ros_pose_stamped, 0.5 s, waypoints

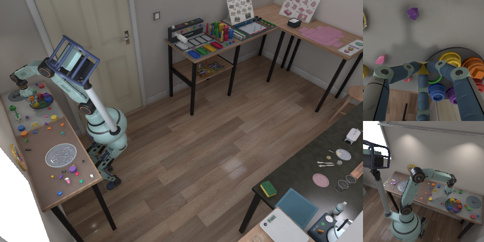R 300 -346 93, 0 1 -100, -35 -94 -1, 13, tips 0 -16 146, 13 7 147, -11 6 147. Base. Camera 248 1534 1411, -42 -56 -71, -80 60 1
pose: {position: {x: 0.3003, y: -0.3461, z: 0.0931}, orientation: {x: -0.984, y: 0.178, z: 0.001, w: 0.006}}
gripper: {position: 0.0127}
thumb: {thumb_x: 0.0000, thumb_y: -0.0157, thumb_z: 0.1459}
index: {index_x: 0.0131, index_y: 0.0072, index_z: 0.1467}
middle: {middle_x: -0.0111, middle_y: 0.0058, middle_z: 0.1466}
base: {forward: 0.0000, left: 0.0000, turn_left: 0.000}

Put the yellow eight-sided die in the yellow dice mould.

pose: {position: {x: 0.2907, y: -0.4141, z: 0.0800}, orientation: {x: -0.987, y: 0.158, z: -0.001, w: -0.003}}
gripper: {position: 0.0000}
thumb: {thumb_x: 0.0000, thumb_y: -0.0132, thumb_z: 0.1449}
index: {index_x: 0.0084, index_y: 0.0056, index_z: 0.1445}
middle: {middle_x: -0.0065, middle_y: 0.0044, middle_z: 0.1444}
base: {forward: -0.0001, left: -0.0001, turn_left: 0.000}
